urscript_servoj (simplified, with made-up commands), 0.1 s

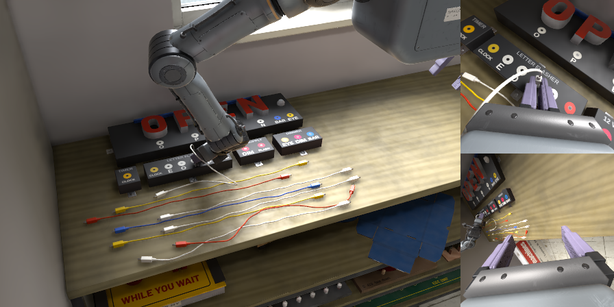R joints -53 50 34 132 -73 -5 -70, 210 -320 240, 13 51 -85, -18 -83 -53, 94. L joints 36 55 -114 90 32 -56 -73, 372 409 21, 61 35 -71, 50 -87 0, 11. Torso joints 626. Base. Camera -694 687 897, 74 -27 -62, -34 -94 0
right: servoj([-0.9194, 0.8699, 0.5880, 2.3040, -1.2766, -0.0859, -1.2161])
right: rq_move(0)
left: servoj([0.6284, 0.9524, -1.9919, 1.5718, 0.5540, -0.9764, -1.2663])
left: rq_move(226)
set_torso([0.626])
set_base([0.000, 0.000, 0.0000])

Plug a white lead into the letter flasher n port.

right: servoj([-0.9190, 0.8700, 0.5872, 2.3038, -1.2763, -0.0864, -1.2163])
left: servoj([0.6263, 0.9489, -1.9880, 1.5702, 0.5529, -0.9848, -1.2631])
left: rq_move(185)
set_base([0.000, 0.000, 0.0001])
